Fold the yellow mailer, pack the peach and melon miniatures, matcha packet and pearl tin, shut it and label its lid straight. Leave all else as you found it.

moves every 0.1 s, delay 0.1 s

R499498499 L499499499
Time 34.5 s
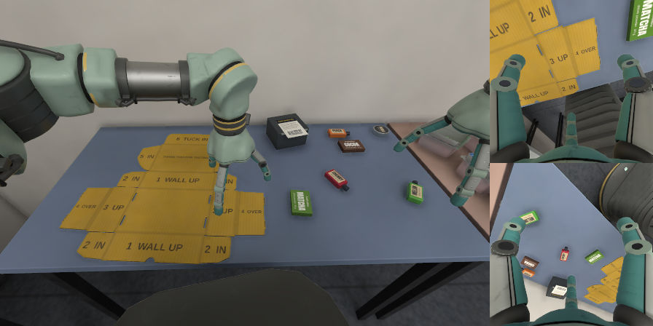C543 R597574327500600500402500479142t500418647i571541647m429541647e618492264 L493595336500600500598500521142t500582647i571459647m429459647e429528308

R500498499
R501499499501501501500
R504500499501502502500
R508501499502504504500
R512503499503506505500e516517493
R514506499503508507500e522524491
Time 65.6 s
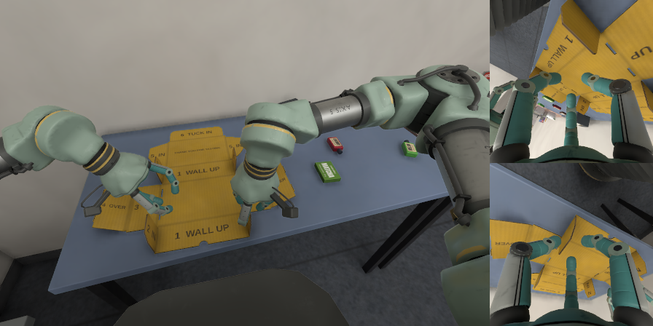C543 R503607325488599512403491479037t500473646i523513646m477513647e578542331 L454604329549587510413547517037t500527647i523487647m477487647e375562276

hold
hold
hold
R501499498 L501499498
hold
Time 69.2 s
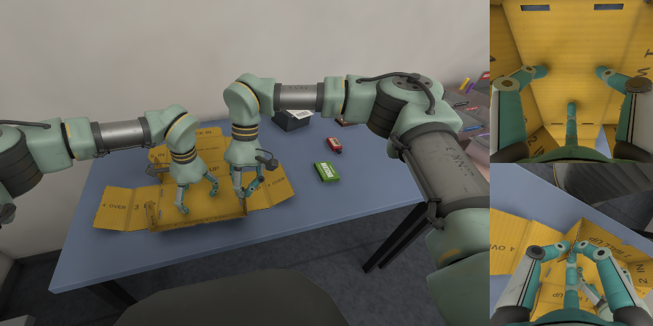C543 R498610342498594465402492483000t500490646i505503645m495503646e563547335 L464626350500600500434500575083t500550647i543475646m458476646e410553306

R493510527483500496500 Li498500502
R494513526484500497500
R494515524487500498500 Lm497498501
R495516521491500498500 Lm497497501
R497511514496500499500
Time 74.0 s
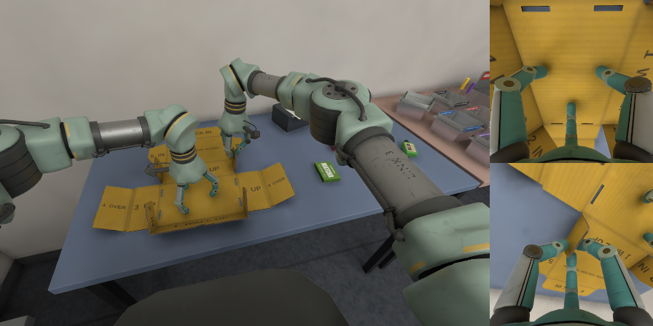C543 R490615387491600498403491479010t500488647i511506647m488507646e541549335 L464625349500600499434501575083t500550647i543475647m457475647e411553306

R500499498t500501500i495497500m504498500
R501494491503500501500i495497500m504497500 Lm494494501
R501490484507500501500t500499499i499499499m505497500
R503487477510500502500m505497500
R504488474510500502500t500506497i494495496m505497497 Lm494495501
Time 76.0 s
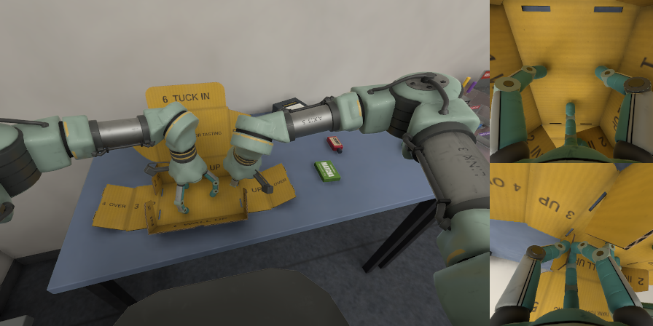C543 R494616359482590540403491476000t500490646i504503646m494503646e573545333 L464625349501600499434501575083t500549647i543475647m458474647e410553305

R500502496
R500506494 Lt500500499i498505501m491500501
R501511493 Lm491501501
R501515491
R501516492
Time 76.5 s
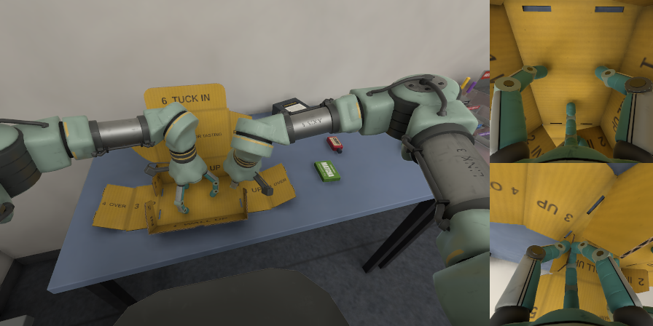C543 R494618358482590540403491476000t500490646i504503646m494503645e573547334 L464625349501600499434501575082t500549646i543476646m457475647e410553306

R501517493m526485478 L498511500501499501500t500500501
R501517494
R501513495 Li499503501
hold
Ri473483476 Lt500501500
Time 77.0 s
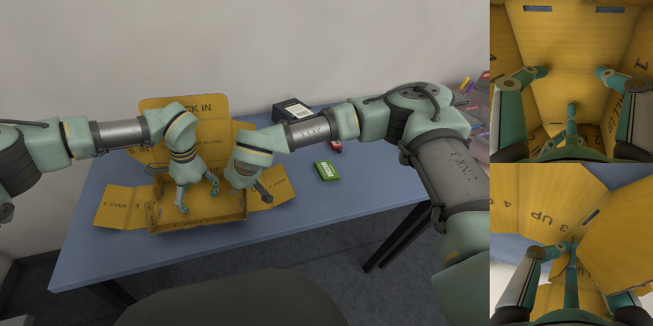C543 R494621357482590540403491476000t500491646i504504646m494503645e572549334 L464625349501600499434501575085t500549646i543476646m453474647e410553306

Lm496501500
Lm497501500
L498509500t500496500i495504500m501501500
L498495500t500488500i489506500m510505500
L498478500501500499500m511505500
L495465498502498493500t500488500i489506500
L493457495502495486500t500488500i490506500m511506500
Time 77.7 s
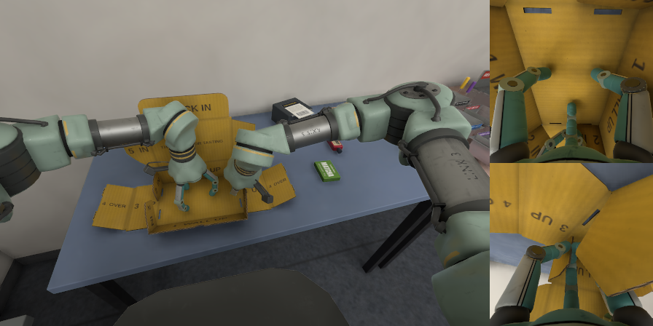C543 R494621356482590540403491476000t500491646i504504646m494503645e573549333 L464621349501600500434501575066t500538646i534481647m461478647e409550304

L490460493503493481500t500489500i490506500m510506500
L490462494502493479500t500495500i496502500m510506500e461500477
L490467495502493478500t500497500i495502500m509505500
L490470496501494478500t500492497i489506496m510506497
L490478497500494478500t500499500i498501500m502501500
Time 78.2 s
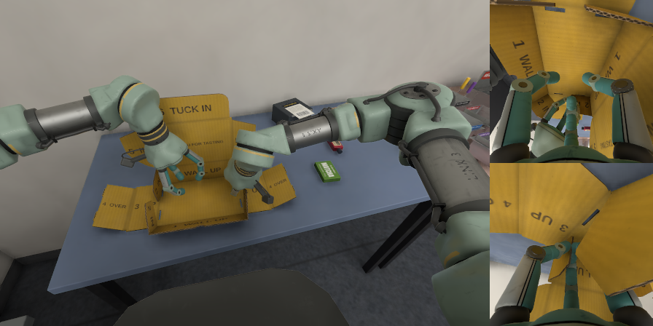C543 R495622356482590540403491476000t500491646i504504646m494503645e573550333 L461605347530595505429518568041t500528646i525486647m474485647e391551294

L490483499499494478500t500496499i494503498m506503498
L490489501498494478500t500503502i504498502m499499502
L490492502498494478500t500502501m500500501
L490494502498494478500
L489495503498494479500
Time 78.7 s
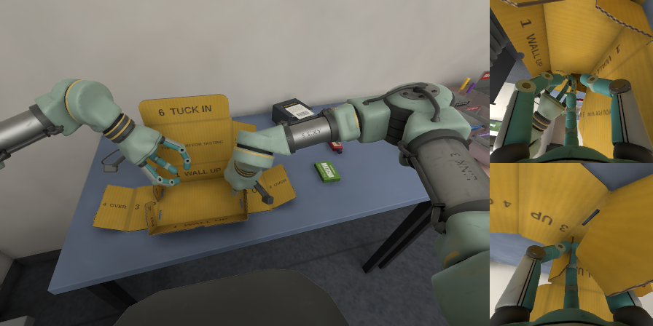C543 R495622356482590540403491476000t500491646i504504646m494503645e573550333 L457599347559580508434543561035t500526646i522487646m478487646e382561284

L490495502497494479500
L490495502498494479500
L490495502497494478500
L490495502498494478500
L491495502498494478500
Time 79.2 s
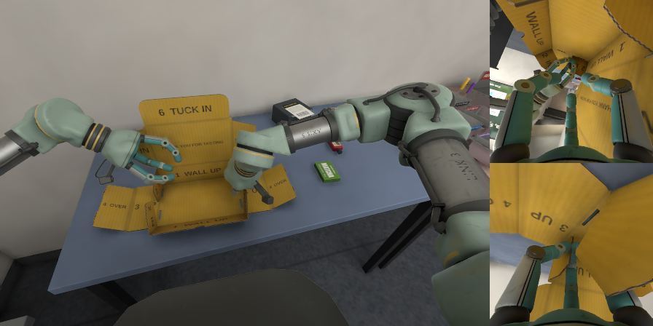C543 R495622356482590540403491476000t500491646i504504646m494503645e573550333 L453596349581557512446565554036t500526647i523487647m478487647e377573277

L491497502498495479500
L489508504498495483500
L489520505499497487500
L494525504499498493500
L500523502
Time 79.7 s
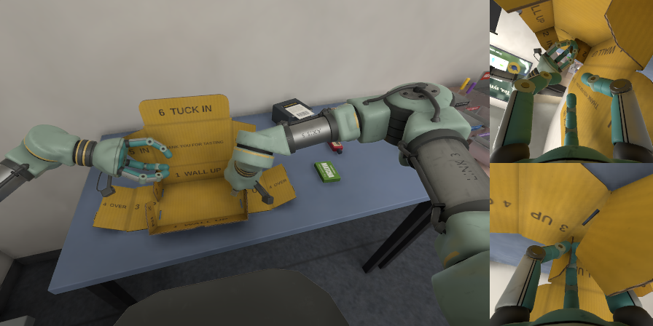C543 R495622356482590540403491476000t500491646i504504646m494503645e573550334 L448599351592534517462579549036t500526647i523487647m478487647e378584272

L504520501500500499500
L505519500
L505514500500500500500
R501508498 L505513499t500505501
Lt500508502
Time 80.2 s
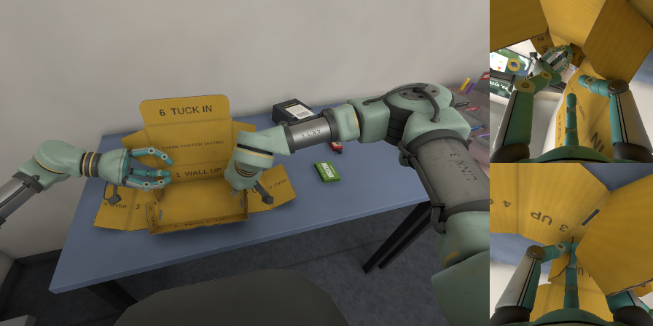C543 R495622357482590540403491476000t500491646i504504646m494503645e573550334 L448604352592533519462578550032t500520645i523487647m478487647e378586273

Lt500510503
Lt500512503
R501507498t500517490i479486483m520488485 Lt500513503
R501504498499500499500t500506497i492495495m507496496 Lt500514503
R500500499500500500500t500499500i501500500m499500500 Lt500515503
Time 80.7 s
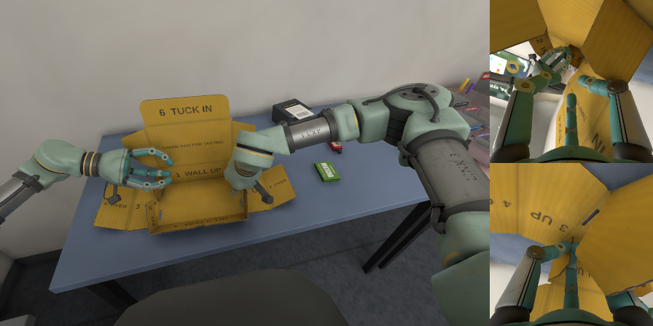C543 R495622357482590540403492476000t500490646i504504646m494504646e573550334 L448604352592534519461577550033t500521645i523487647m478487647e378586273

Rt500498500i502501500m499501500 Lt500516503
R500496500t500497500i503501500m498501500 Lt500516503
R501478500t500497499i504502499m498502499 Lt500517503
R500457500t500488500i513507500m490506500 Lt500517503
R496443499500500501500t500489500i513506500m490506500e500463496 Lt500517503
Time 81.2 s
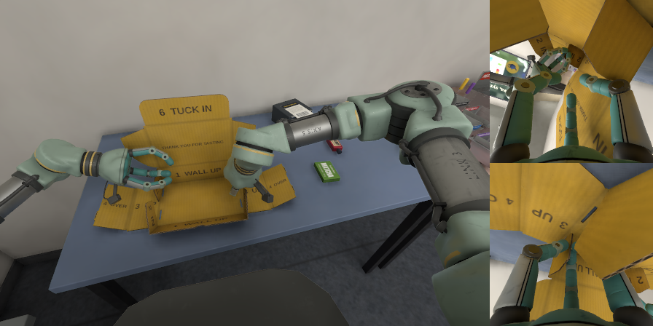C543 R495615357482590540403491476010t500484646i509507646m490506646e573546334 L449604352592535519461577550035t500524646i523487647m478487647e378585273

R489444498500500502500t500493501m491505501e495464496
R476453498500500504500e486474499 Lt500516502
R463463499501499506500e477485502
R452471499501499509500e470493504 Lt500516502
R445475498502499511500e465497504
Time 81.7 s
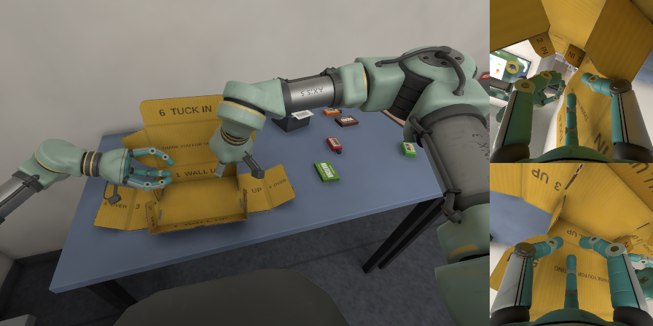C543 R483595356476588541404485475029t500477647i520512646m481511647e567535334 L449604352592535519460577550036t500526647i523487647m478487647e378586273

R443477498502499511500e463501504
R442477498502499511500e462502503
R443478500502499511500e462503502
R445480504502499511500e462503500
R450484515501499509500
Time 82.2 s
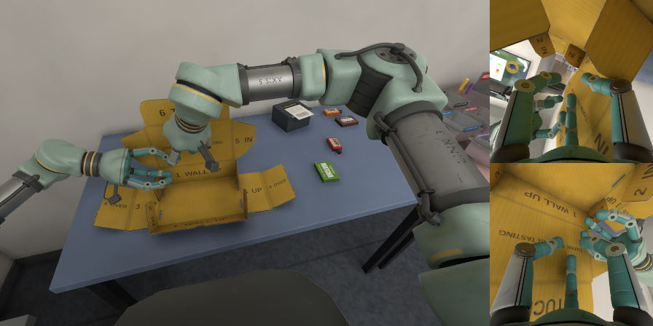C543 R457585355461582543408470474029t500477647i520512646m481511647e550535335 L449604352592535519461577550036t500526647i523487647m478487647e378586273

R457488527501500506500
R465493541500500504500
R472497547
R483500537 Lt500515501
R494500517501500500500m496502501
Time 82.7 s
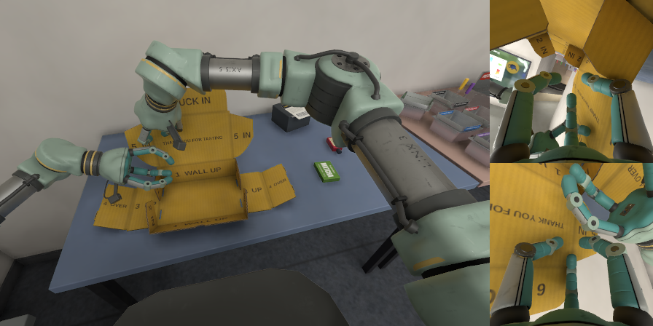C543 R441582370456579542410465473027t500477647i519511646m484510645e536539333 L449603352592534519461577551036t500527647i523487647m478487646e378585273

R510500488
R523500466m495502502
R535503457499500498500
R542506459498501495500m496500501e534486501
R548510465497501493500m498499500
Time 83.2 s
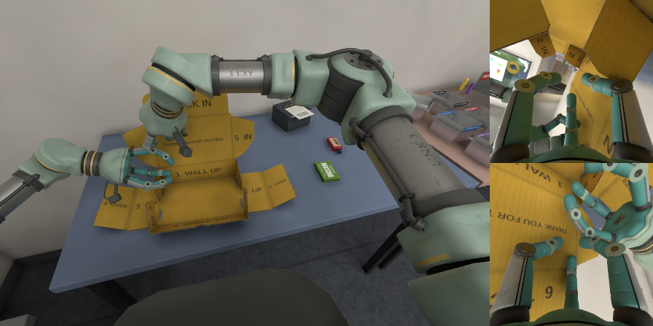C543 R450582359458580543410467473031t500477647i519511646m479512647e545536335 L449604352592535519461577550036t500526646i523487647m478487646e378585273

R552513470496501491500m501499500 Lt500516503
R555514473496501490500m502499499
R556514475496501489500
R556514476496501489500
R555515477496501489500 Lt500514502
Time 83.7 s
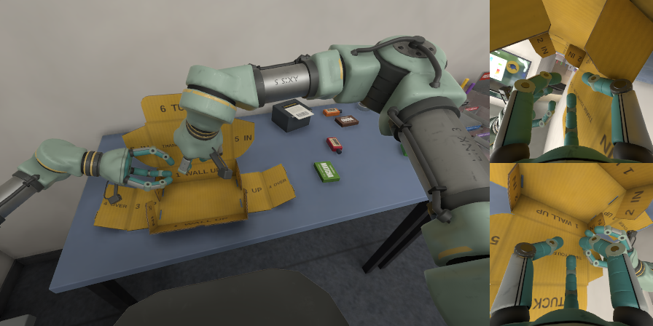C543 R474589346470587540405479476030t500477647i519511646m480511646e561532334 L449604352592534519461577550037t500528647i523487647m478487646e378585273

R555515476495501490500e532492493
R554517477496501490500e531495493
R548523482496501492500
R539531489497501493500
R524525495 Lt500514501
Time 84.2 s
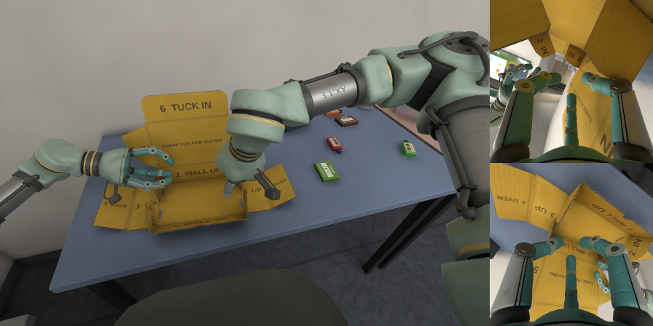C543 R497598337483592535403490478030t500477647i519511646m480511646e575532332 L449604352592535519461577550037t500527647i523487647m478487646e378585273

R511513498 Lt500513501
hold
R500500500
hold
hold
Lt500515502
R500500501
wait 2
R501504502t500506499i497498500m504498500
R501509502
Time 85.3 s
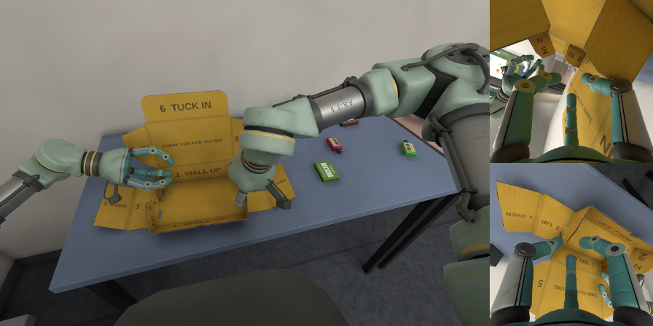C543 R500601337485593535403492478029t500477647i519511646m480511646e576534332 L449604352592535519461577550036t500526646i523487647m478487646e378585273

R501519502t500505500i496498500m504498500
R500526501t500504500i496498500m504498500 Lt500516503
R500522501t500504500i496498500m504498500
Rt500504500i496498500m504498500
R500502501501500501500t500504500i496498500m504498500
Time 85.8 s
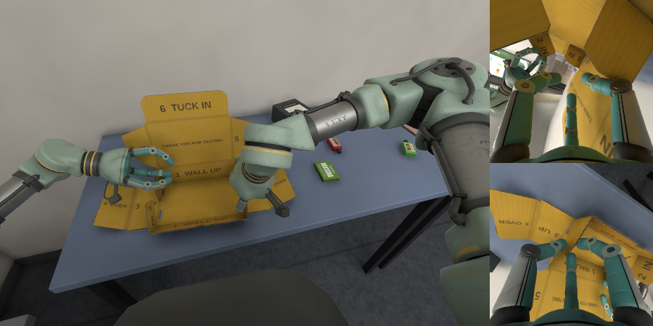C543 R500610337485593534403492479016t500485646i514508646m486508647e576541333 L449604352592535519461577550037t500527647i523487647m478487646e378585273

Rt500504500i496498500m504498500
Rt500504500i496497500m504498500 Lt500514501
R500499502499500500500t500504500i496497500m504498500
R497500509495500499500t500499500i496497500m504498500
R494501517491500498500i495496500m505497500e497499501 Lt500514502
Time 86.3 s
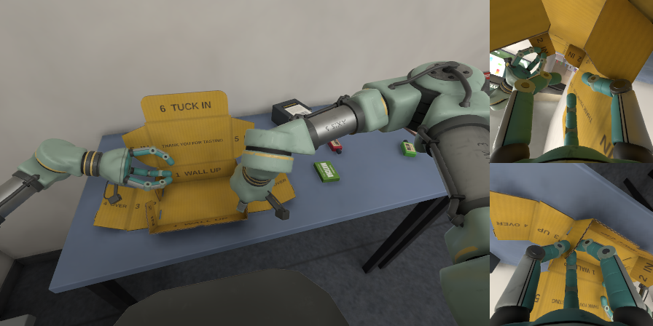C543 R500610338484592535403491479007t500489647i510507647m490506647e576541333 L449604352592535519461577550036t500527647i523487647m478487646e378585273

R493503522488500498500i494496499m500500499 Lt500514502
R493505524487500498500t500505498i494496496m505497497
R495508523486500498500t500514493i484491488m515491489
R495511523487500498500t500522488i476486480m525485481
R496513521489500498500t500523486i474484477m527484478
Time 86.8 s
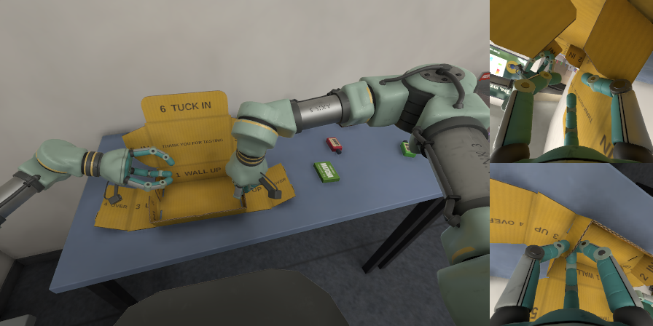C543 R498613346488598516402491480000t500490646i506504646m494504646e573543334 L449604352592534519461577550036t500527647i523487647m478487646e378586273

R495514518492500499500
R497511512495500499500
Ri475485479
hold
hold
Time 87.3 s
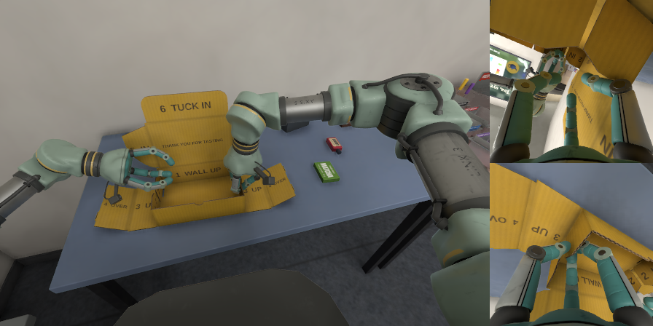C543 R496617352490599506402491481000t500491646i505504645m495504646e570546335 L449604352592534519461577550036t500527647i523487647m478487646e378586273

L502515498503503498500t500514501
L502516496509505499500
L502517494514506500500
L501517494515507500500t500515502
L501517494515507501500
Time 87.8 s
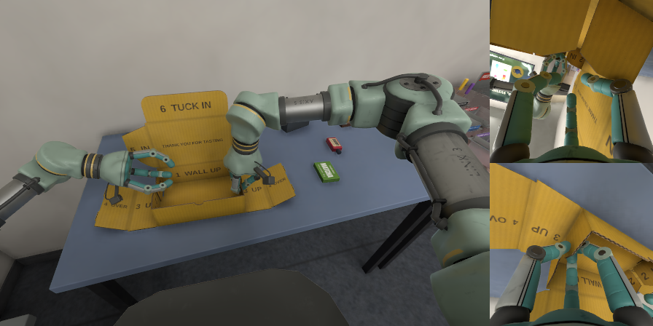C543 R496617352490599506402491481000t500491646i505504645m495504646e570546335 L449605351592534520461568562036t500526646i523487647m478487646e377587271

L501517494515507501500
L501517494515507501500
L500516495514507500500
L500514497509505500500t500513502
hold
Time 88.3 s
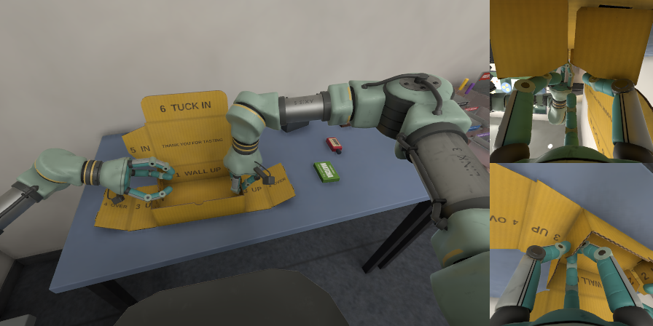C543 R496617352490599506402491481000t500491646i505504645m495504646e570546335 L449607348592534520465547581038t500529647i523487647m478487646e377590269

Lt500510502
Lt500508502
Lt500507502i503502500
Lt500506501
Lt500505501i504503500
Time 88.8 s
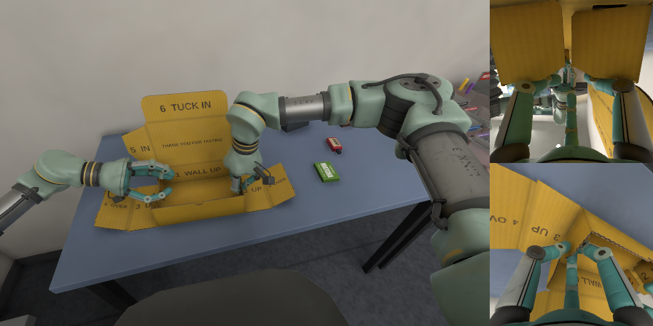C543 R496617351490599506402491481000t500491646i505504645m495504646e570546335 L449608348592534520466545583038t500531648i520485646m478487646e377590269

Rt500516491i481488485m520487485 Li505503500
R500500501t500506497i493496496m507495496 Lt500505501
R500500501500500500500t500499500i501500500m499500500 Lt500504501i506503501
Rt500498500i502501500m498501500 Lt500504500i507503501
R500497501t500497500i502501500m497501500 Lt500503500i507504501
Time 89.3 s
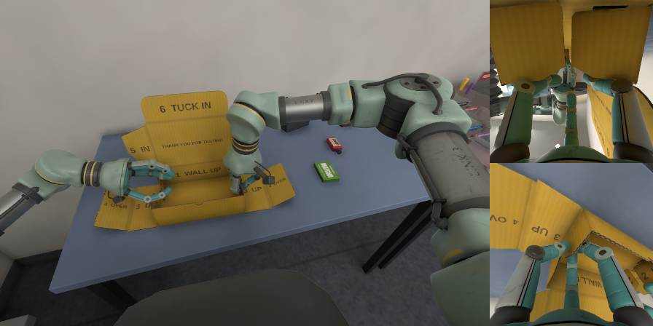C543 R496617351490599505402491481003t500489646i507505646m493506646e570546335 L449608348592534520466545582037t500529647i521485646m478487646e377590269

R503482501t500496500i503501500m496502500 Li507504501
R507466502500500501500t500487500i512506500m487506500 L501511498i507505501
R517461505499500502500t500479500i522512500m477511499 L501512497t500504501i507505501
R527469508498500504500t500474500i531516498m473514499 L501513495i507506500
R541484512497499505500t500478500i525514499m477512500 Lt500503501i508506500
